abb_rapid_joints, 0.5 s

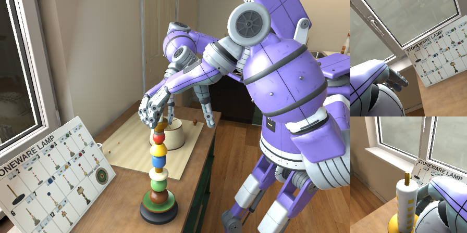R joints 127 40 -103 123 59 -60 115, 479 0 367, 7 50 -86, 99 -15 -1, 47, tips 14 15 124, 24 78 125, 7 78 125, -10 42 57. L joints 94 47 -31 102 75 -105 17, 493 229 482, 0 0 -100, -91 42 0, 96, tips 15 12 123, 21 -106 124, 4 -106 125, -13 -107 122. Torso joints 493. Base. Camera 675 669 722, -31 -84 -44, -94 34 3
T_ROB_R: MoveAbsJ [127.1,39.9,-103.0,123.1,59.1,-59.6,114.6], vmax, fine, tool0;
T_ROB_R: g_MoveTo 47.4;
T_ROB_R: Set_thumb [14.5,15.2,124.1];
T_ROB_R: Set_index [24.3,77.6,125.0];
T_ROB_R: Set_middle [6.6,77.6,125.3];
T_ROB_R: Set_ring [-9.8,41.8,56.7];
T_ROB_L: MoveAbsJ [94.0,47.2,-30.8,102.3,74.8,-104.8,16.6], vmax, fine, tool0;
T_ROB_L: g_MoveTo 96.0;
T_ROB_L: Set_thumb [15.1,12.0,123.1];
T_ROB_L: Set_index [21.1,-105.7,124.2];
T_ROB_L: Set_middle [4.0,-106.2,125.3];
T_ROB_L: Set_ring [-12.5,-106.9,121.5];
Set_torso [492.6];
Set_base [0.0,0.0,0.0];

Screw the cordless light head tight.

T_ROB_R: MoveAbsJ [128.8,17.4,-101.8,117.5,65.0,-99.5,163.4], vmax, fine, tool0;
T_ROB_R: g_MoveTo 32.5;
T_ROB_R: Set_thumb [16.4,29.2,122.4];
T_ROB_R: Set_index [23.3,69.6,124.0];
T_ROB_R: Set_middle [6.3,70.6,123.6];
T_ROB_R: Set_ring [-10.8,42.8,55.7];
T_ROB_L: MoveAbsJ [94.2,47.1,-30.8,102.3,74.7,-104.9,16.8], vmax, fine, tool0;
